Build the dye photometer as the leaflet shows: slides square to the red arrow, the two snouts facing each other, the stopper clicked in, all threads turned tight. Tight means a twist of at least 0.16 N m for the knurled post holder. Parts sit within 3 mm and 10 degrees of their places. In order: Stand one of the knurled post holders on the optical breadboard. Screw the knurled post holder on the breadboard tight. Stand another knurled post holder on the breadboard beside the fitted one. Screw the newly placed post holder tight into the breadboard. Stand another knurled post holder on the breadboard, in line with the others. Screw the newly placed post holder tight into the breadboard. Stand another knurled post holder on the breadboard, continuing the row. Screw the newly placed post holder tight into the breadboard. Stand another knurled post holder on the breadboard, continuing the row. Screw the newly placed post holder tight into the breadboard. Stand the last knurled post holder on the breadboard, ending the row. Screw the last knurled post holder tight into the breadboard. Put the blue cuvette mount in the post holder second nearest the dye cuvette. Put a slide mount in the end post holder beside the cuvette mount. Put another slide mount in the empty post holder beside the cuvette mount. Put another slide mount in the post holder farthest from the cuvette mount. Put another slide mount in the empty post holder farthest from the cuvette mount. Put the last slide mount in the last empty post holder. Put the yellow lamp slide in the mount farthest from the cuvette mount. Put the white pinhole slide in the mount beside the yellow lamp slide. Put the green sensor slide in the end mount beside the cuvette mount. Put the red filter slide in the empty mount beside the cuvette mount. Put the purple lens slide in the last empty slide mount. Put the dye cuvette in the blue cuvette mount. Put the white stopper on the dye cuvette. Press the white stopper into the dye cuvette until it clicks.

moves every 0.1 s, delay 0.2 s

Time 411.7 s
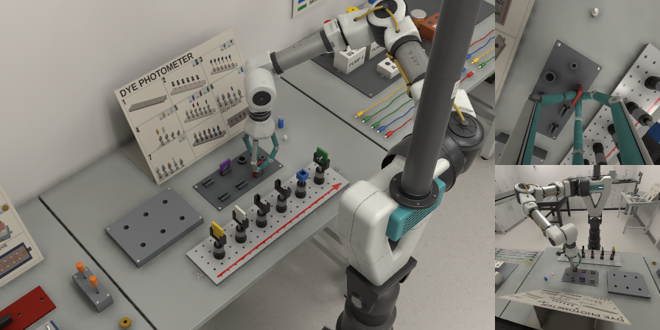C548 R508839552500600500568500427002t500491699i504504699m496504699e588729569

R516454465500454500500
R518454460500446500500
R520455458500443499500
R521456458500441499500
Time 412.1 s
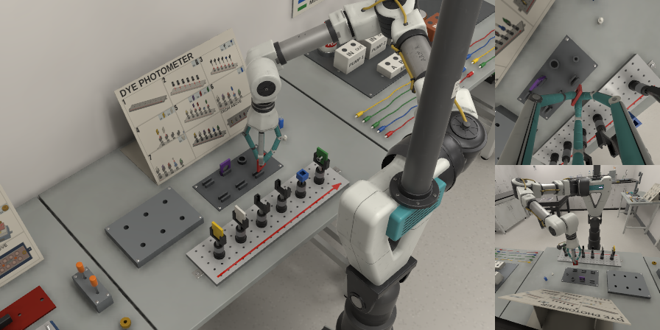C548 R512826545499600500589500454002t500491699i504504699m496504699e592721569

R520456458499441499500e513481498
R521457458499441500500
R520464458499443500500
R519476461499447500500
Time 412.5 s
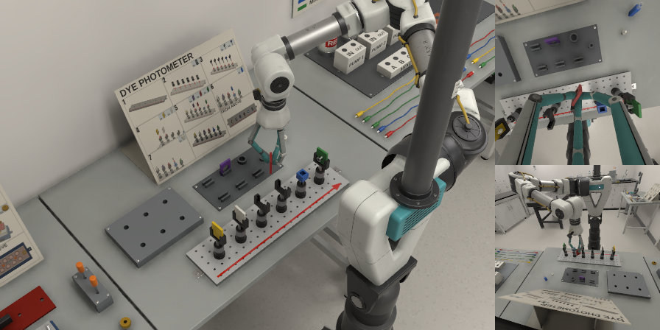C548 R518812532500600500599500516002t500491699i504504699m496504699e596715568

R514498472500461499500m515488492
R507516483e496508502
R503520492
R500514497
